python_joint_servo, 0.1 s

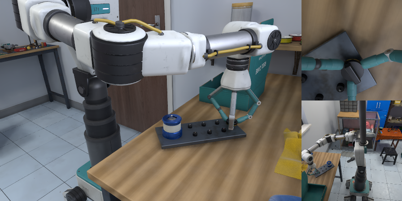R joints 84 12 -85 77 -103 89 -101, 554 82 1, 0 0 -100, 97 -26 0, 28, tips 0 -19 165, 18 11 166, -18 11 167. Torso joints 262. Camera 727 -548 379, -57 72 -39, 80 59 -6
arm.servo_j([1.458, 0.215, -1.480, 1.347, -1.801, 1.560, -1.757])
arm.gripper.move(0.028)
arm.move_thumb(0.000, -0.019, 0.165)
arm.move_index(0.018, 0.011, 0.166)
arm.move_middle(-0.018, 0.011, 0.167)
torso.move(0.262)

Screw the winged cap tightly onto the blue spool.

arm.servo_j([1.480, 0.263, -1.474, 1.432, -1.775, 1.583, -1.828])
arm.gripper.move(0.014)
arm.move_thumb(0.000, -0.010, 0.161)
arm.move_index(0.004, 0.003, 0.159)
arm.move_middle(-0.004, 0.002, 0.159)
